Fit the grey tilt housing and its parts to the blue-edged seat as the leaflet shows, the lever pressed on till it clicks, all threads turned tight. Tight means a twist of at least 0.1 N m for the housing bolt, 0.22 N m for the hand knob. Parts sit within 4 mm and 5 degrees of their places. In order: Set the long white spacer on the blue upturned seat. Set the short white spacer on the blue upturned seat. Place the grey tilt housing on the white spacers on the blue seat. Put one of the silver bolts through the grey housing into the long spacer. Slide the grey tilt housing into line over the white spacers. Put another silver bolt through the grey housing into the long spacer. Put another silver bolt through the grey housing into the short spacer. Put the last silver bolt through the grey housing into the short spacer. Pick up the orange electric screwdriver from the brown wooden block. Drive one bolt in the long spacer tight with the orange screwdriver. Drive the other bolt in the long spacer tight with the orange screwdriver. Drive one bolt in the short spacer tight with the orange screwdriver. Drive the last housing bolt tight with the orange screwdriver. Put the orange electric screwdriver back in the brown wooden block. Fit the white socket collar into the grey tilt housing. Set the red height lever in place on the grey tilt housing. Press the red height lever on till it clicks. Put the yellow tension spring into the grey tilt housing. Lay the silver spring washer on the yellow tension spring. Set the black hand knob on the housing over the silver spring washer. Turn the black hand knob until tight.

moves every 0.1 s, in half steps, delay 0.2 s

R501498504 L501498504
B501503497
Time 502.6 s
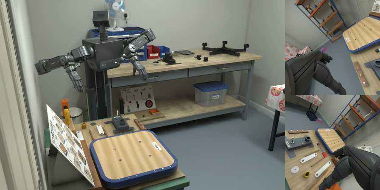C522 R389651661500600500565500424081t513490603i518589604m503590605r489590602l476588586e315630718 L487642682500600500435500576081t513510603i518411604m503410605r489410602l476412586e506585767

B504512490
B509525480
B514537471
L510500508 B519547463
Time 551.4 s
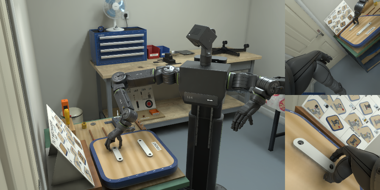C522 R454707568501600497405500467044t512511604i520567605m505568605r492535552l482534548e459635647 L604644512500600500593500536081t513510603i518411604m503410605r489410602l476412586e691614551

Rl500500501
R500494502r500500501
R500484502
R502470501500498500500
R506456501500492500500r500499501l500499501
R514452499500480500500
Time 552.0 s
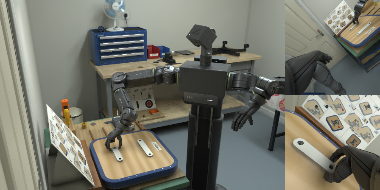C522 R454705568501600497405500467042t512512604i520567605m505567605r492535554l482534549e459635647 L604644512500600500593500536081t513510603i518411604m503410605r489410602l476412586e691614551

R521460495500462500500
R533474492500444500500
R539486493500432500500
R543494492500424502500
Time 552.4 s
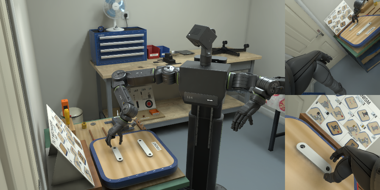C522 R457699567501600497411500455042t512512604i520567605m505567605r492534555l482533550e459632651 L604644512500600500593500536081t513510603i518411604m503410605r489410602l476412586e691614551

R545496491500422502500
R545498491500420502500
R545498491500420502500
R545498491500420500500
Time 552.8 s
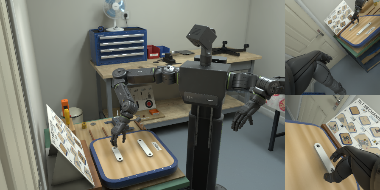C522 R463698566501600499437500423042t512512604i520567605m505567605r492534555l482533550e460631656 L604644512500600500593500536081t513510603i518411604m503410605r489410602l476412586e691614551

R545498491500420500500
R545498491500420500500
R547500491500420502500
R547498491499420502500e495496481
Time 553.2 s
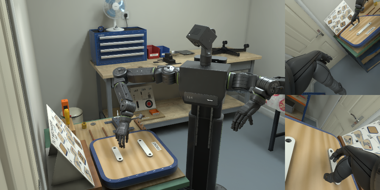C522 R471697564501600500477500403042t512512604i520567605m505567605r492534555l482533550e460630657 L604644512500600500593500536081t513510603i518411604m503410605r489410602l476412586e691614550

R545498491499420502500e495496472
R545498491498418500500
R545498491498418500500
R545498491498418500500
